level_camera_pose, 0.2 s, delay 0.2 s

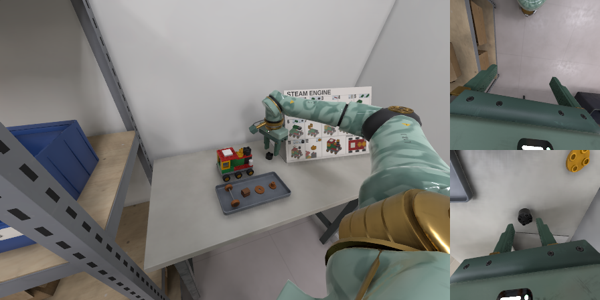R 202 382 529, 14 99 8, -50 1 86, 46. L -401 276 -334, 1 100 0, 20 0 -98, 110. Base. Head -42 36. Camera 428, 0 59 81, 100 0 0
R551595382514599508450501586046 L400569166501600500520500402110 B500500500 E500500

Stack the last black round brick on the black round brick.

R550597382512599507450500586046
